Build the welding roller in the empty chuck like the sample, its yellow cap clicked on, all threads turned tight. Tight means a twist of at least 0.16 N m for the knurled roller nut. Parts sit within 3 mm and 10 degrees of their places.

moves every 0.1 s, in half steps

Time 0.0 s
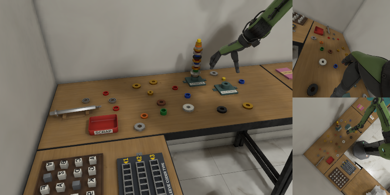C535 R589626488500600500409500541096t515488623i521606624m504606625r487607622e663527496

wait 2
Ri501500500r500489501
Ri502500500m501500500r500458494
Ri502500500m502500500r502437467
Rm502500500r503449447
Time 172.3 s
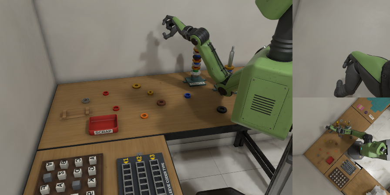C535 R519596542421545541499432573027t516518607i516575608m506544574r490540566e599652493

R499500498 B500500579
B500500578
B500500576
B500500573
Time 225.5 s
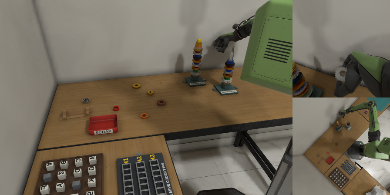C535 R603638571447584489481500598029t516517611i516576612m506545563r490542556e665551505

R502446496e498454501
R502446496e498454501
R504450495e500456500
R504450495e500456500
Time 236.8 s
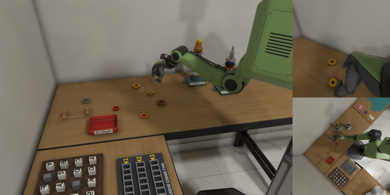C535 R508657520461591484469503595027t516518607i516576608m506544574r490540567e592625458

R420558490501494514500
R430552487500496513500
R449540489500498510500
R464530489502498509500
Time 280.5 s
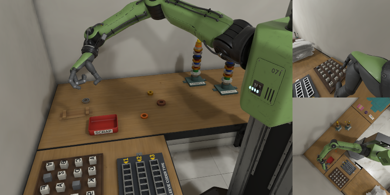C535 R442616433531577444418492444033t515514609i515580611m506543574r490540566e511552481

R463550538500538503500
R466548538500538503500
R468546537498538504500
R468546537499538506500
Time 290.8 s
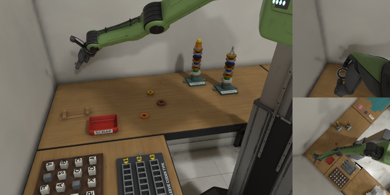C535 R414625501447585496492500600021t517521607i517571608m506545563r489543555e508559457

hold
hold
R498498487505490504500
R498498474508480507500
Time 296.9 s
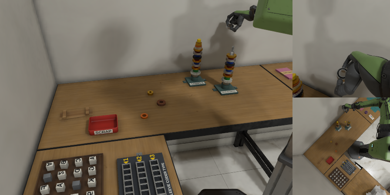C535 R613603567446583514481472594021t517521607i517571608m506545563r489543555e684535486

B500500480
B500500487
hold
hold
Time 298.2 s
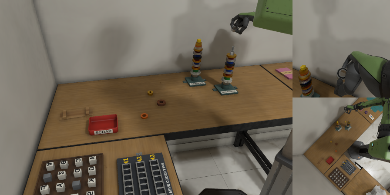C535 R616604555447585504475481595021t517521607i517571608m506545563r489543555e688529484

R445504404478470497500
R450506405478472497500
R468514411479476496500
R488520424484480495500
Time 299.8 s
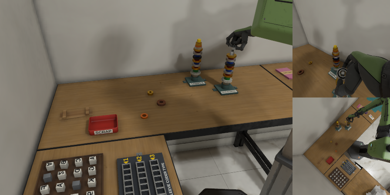C535 R608619526453585474452500587022t516521607i517571608m506545563r489543555e687529488

R497534500e497534502
R497516500e498516501
hold
Rt500506498i501493497
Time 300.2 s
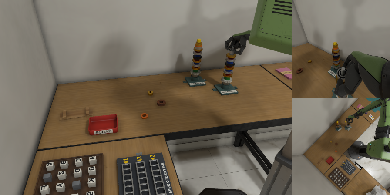C535 R608623526453585474451500587022t516521607i517571608m506545563r489543555e687534488

Rt501505499i501494498
hold
Rt500504499i500495499
Rt500501500i500498500
Rt500499500i500501500
R500502500t499498500i500502500
Rt499496500i500503500
Rt498496500i500504499
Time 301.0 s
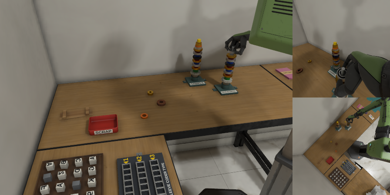C535 R608623526453585474452500587025t516519607i517573608m506545562r489543555e687534488

Rt499495502i499506501m500500502r500498504
Rt500497501i499504501m500499508r500499505
Rr500499505
Rm500499512r500499506
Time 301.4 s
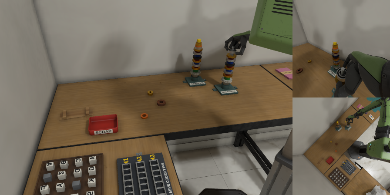C535 R608623526453585474452500587032t515514608i516578609m506544568r489542560e687534488

R499500498500498500500m500500511
R497496500500492500500m500501507r501499504
R498490501500486500500m499501505
R497484502498482504500
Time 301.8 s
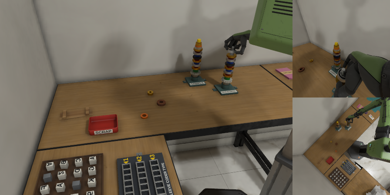C535 R608622526455585472447500585032t516514608i516578609m506544578r490541565e686532489

R498480501494482509500m500500498
R500484500489494516500m500500496
R502492499485510524500m500500496
R502498496483520528500
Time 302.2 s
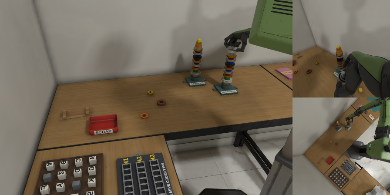C535 R607619526447577465444499583032t516514608i516578609m506544576r490541565e687534488

R500500497483522528500
R500500497485520524500
R499504498487516520500t500503499i500497499
R499504498492512516500t501505498i501496499
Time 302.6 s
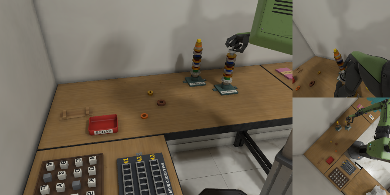C535 R607618526430562466456500590031t516515608i516578608m506544575r490541565e691545480

R500502500494508512500
R500500500t501504500i501497500
Rt500505499i500495498m500500499
Rt500501500i500498500
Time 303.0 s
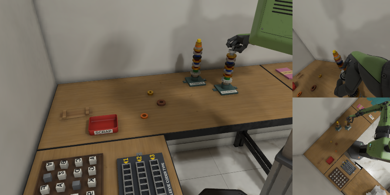C535 R607618526425557467459500591024t517520606i517574608m506544575r490541565e691548477

Rt500502500i500495500
Rt500501500
Rt500503500
Ri500498499
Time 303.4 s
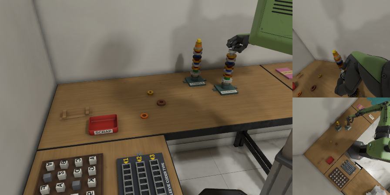C535 R607619526425557467459500591018t516523606i517569607m506544574r490541565e691548477

Rt501511497i502489496m500500498r500500498
Rt500501500i500499500m500500501r500500501
Rt501507498i501493498m500500499r500500499
Rt500496501i499505502m500500502r500500501
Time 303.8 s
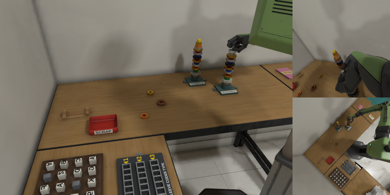C535 R607619526425557467459500591010t517529605i518564606m506544573r490541565e691548477

Rt500497501
Ri499505502
hold
hold
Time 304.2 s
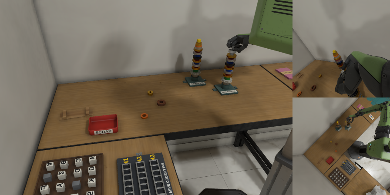C535 R607619526425558467459500591015t517526606i517567608m506544575r490541566e691548477

R499504498
R499516498e500516500
R500530500e500530500
R498534501e500534500
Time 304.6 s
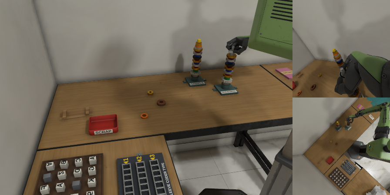C535 R606621525425557467459499591015t518525607i518567606m506543572r490541566e691551477

R501532502e500528500
Rt499502500i499502503m500500503
R500506510498500501500t498501499i498504504m500500505
Ri498505505r500500501
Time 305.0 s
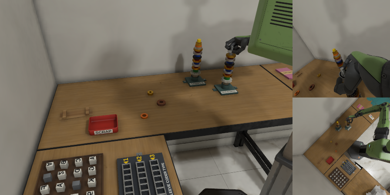C535 R605622527426559467458498591016t519524607i518566605m506543571r490541566e691553479

Rt497502499i498505506m500500506
Ri498506505
R503508498t496503498i498506505
Rm499501505
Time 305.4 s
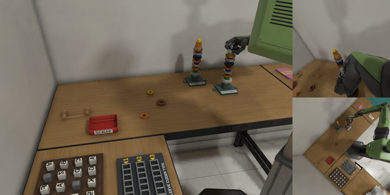C535 R605621527426558467458497591016t518524608i517567607m507543573r490541566e691553479

R503504500i498506504m499501505e502496496
R503490500m499501506e502484496
R502480499t497503497i498506504e502472496
R500474500i500498499m500500502e502472499
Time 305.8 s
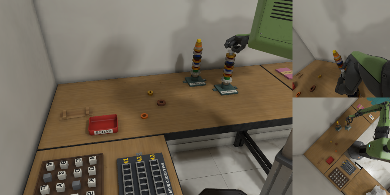C535 R605619527425558467458498591018t516526606i516574611m506544578r490541566e691550479

R500484497t498502498i501496497m500500501e500482500
R500494497500500500500t501499501m500500499
Rm500499498
Ri500499499
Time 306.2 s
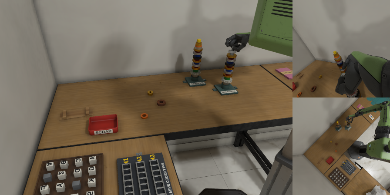C535 R605618527425558467458498591016t516526606i517570608m506543577r490541566e691548479

Rt501499501m500500498
Ri500499500
R504498495499498498500m500500498
R511500492497494500500
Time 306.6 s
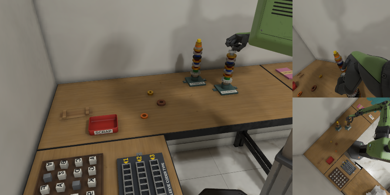C535 R606617526426558465457499590016t517525606i517569608m506543575r490541566e691547479

R511500492497492500500m500500499
hold
hold
hold
R500504500e500504503
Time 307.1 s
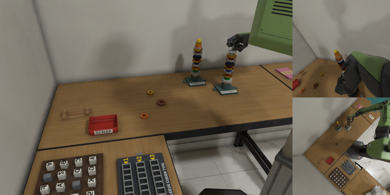C535 R607617525427558463455500589016t517525607i517569608m506543574r490541566e691546479

R500518500e500518503
R500532500e498532501
R498536501e500536500
R498528501e498528501
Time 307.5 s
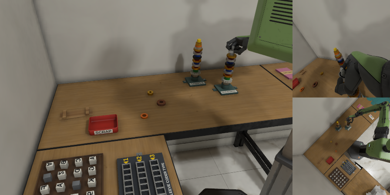C535 R607621525427557462454500589016t517525607i518568607m506543573r490541566e691551480

Ri499502502
hold
Rt499501499i498503504m500501504
Ri498504505
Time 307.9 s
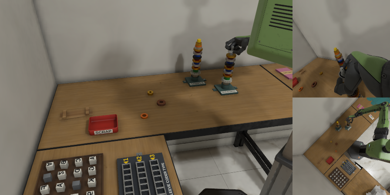C535 R606622526428559463453498588017t518524607i518567604m506543570r490541566e690552481

Ri497504506m500501505
R509522496t498501499i497505506m500501506
R510528497i497506507e504516489
R510534497i496506507m499501507e504522492
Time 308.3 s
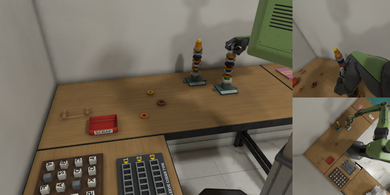C535 R606622526428559463453498588017t518523606i518567604m507544570r490541566e690552481

R500506510499500498500i496508507e500498500
Rt497501499i495509508m499501508
R501508502i496509507m499501508
R503508498495502504500t497502499i500499499m500501508
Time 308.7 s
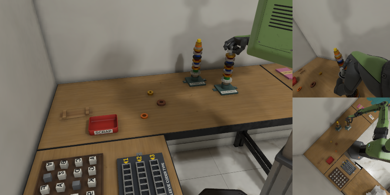C535 R605622527429560463453497588023t518522607i515576612m506543572r490541566e690551482

Rt496503499i501495496
R503506500
R503498500t498504499i501497497e502494496
R503484500t498505499m499501507e502480496
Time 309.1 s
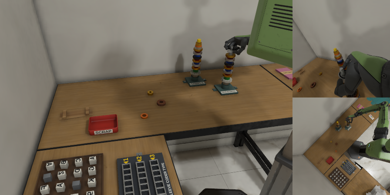C535 R606621527428559464453498588021t516521607i517571608m507543576r490541566e690551481

R500472497e502472496
R500470497t500505498e500472497
Rt501504499m500499497
Rt502500500m500499496
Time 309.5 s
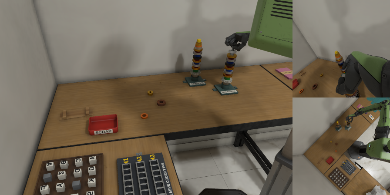C535 R605617527428559463454498589016t515526605i517570607m506544581r490541566e690546481

Rt502498501m500500497
Rt501497501m500499498
Rm500500497
hold
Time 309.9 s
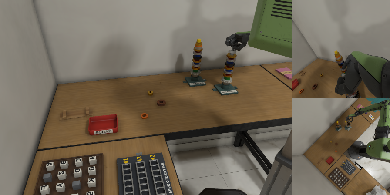C535 R606617527428558463454498589017t517524606i517570607m506543576r490541566e690546481

R502500496498498501500
R507500492496494501500
R508500491496494501500t500501500i500499500
Rt501508498i501493498m500500498r500500498
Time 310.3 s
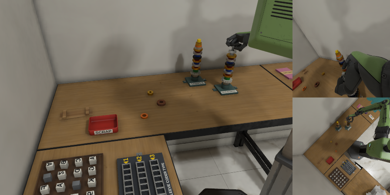C535 R607617526428557460451500587018t517524606i517570607m506543574r490541566e690546481

R500498497t500502500i500498500m500501500r499500500
R500498497t501509497i501492497m500500498r500500498
Rt500498501i499502501m500500501r500500501
Rt500497501
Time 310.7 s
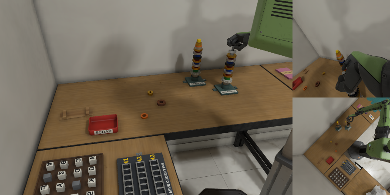C535 R607617525428557460451500587008t517531605i518564606m506543573r490541565e690545481

hold
Ri500501501
hold
R499504498
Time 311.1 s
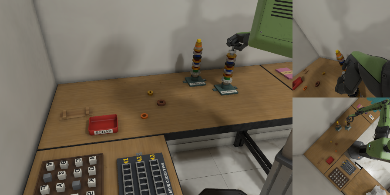C535 R607617525428557460451500587014t517526606i517568608m506543574r490541566e690545481

R499516498e498514501
R500530500e498528501
R500536500e500534503
R498528501e500528503
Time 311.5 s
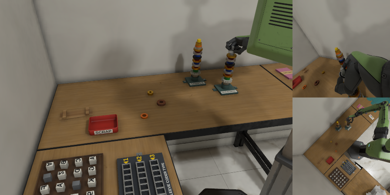C535 R607621525428557459450499587015t517525607i518567607m506543573r490541566e690550481

R503520500
Ri499501502m500501503
Ri498502503
Rt498502499m500501504
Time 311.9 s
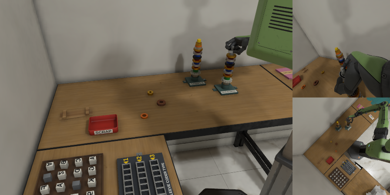C535 R606622525429558460450498587015t518525607i518567605m506543571r490541566e690551482

R506516498i498502504
Rm500501505
R506524498t498502499i497503505m500501505e504514495
R507530500m500501506e504520495
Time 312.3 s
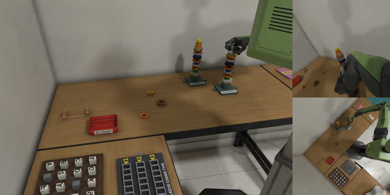C535 R606622525429558460450498586015t518525607i518567605m507544571r490541566e690552482

R510534500i497503506e504522495
R500506510497500500500t497502499i496504506e500498500
Ri496505507m499502508
Rt496502499i496506506m499501507
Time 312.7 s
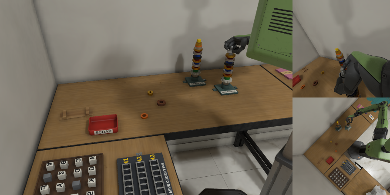C535 R605621527430559460449497586016t518524607i517568608m507544574r490541566e689552483

Ri497505504
Rt496503498
Ri497505503m499500504
R504504502t497503497i497505502e504496495
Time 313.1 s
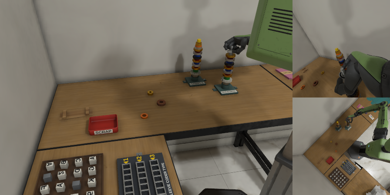C535 R605621527429558460449497586018t517524607i516571611m506544574r490541566e689552483

R503488500i500499498m499500504e504482495
R502474499498500501500t497504497i501496496e504472495
R500468500m500500502e502470496
R502480499m500500501e502480499
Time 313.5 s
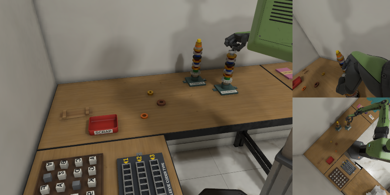C535 R605616527429558460449498586015t514527605i517570608m505543579r490541566e690547483

Rt501500501m500499499
R502500499t502498502m501499498
R500500500t502498502
Rt502499501m501500498
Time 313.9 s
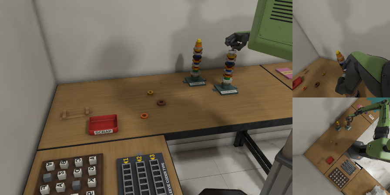C535 R606616527429558460449498586015t516526606i517569608m506542577r490541566e690546482

Rm500501497
R504498495497498500500
R510498490496494498500t500502500i500498500
R510500490496494498500t500503499i501497499
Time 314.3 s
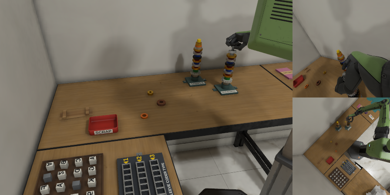C535 R607616525431558457447500585014t517526607i517568608m506543574r490541566e689545483

Rt500501500i500499500
Rt500503499i500496499r500500499
Rt500499500i500499500r500499500
Rt500499500
Rt500499500i500501500
hold
Rr500501500
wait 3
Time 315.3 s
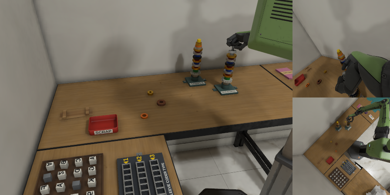C535 R607616525431557456447501585012t517527606i517566608m506543574r490541566e689544483

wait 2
R500504500
R500514500e500516500
R500528500e500530500
R500536500e500536500
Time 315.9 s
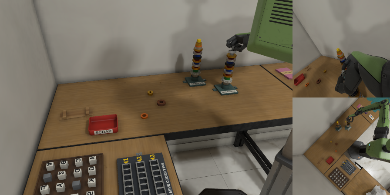C535 R607618525431557456446500584012t517527606i517566608m506543574r490541566e689547483

R500532500e500532500
R500518500t500500501e500518500
Rt499501500i499502502
Rt499505498i499498501m500501502r500500499
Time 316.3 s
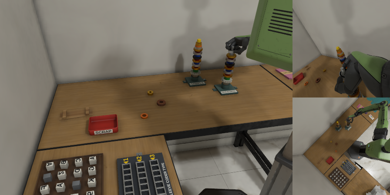C535 R607621525431558456446499584013t518526607i518565605m506543571r490541566e689550484

Rt500509497i500495500m500501499r500500497
Rt500511496i500493499m500500497
Rm500500497r500500497
R504514499t499510497i500496501m500500497r500500497
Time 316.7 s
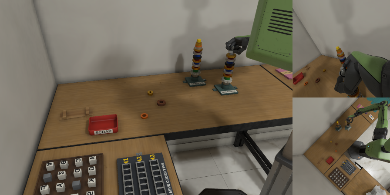C535 R606622525431558456446499584011t519527606i519562603m507544569r490541563e689551484

R506522501t499507497i500499502m500500497e502516496
R506528501t498505498i499501503m500500497r500500497e502522496
R507528500t498503499i499502504m500500497e504520495
R499506508497500500500r500501497e500498500
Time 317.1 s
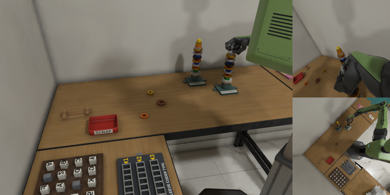C535 R606622525432559457445498584011t521528606i519562602m506546565r490541560e689552484

Rm500499499e502496499
hold
Rm500500501r500501499
R503506500497502500500
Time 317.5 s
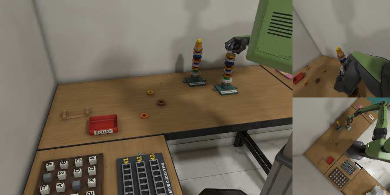C535 R606622526432558456445498583010t521528607i519562604m506545564r490542557e689552485

R502506503t497502498i499503503
R502500503t497501498i499504503m500499502r500500501e502494496
R501486502m500499503r500499502e502482496
R501476502t497501499m500499504r500499503e502472499
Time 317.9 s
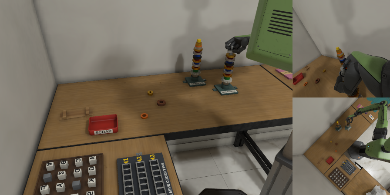C535 R606621526431558456446498584012t519528607i518564606m506544565r490542558e689550484

R500476500t498500500i499502502m500499509r500498508e500474500
Ri499501501
R500496497m500500505
hold
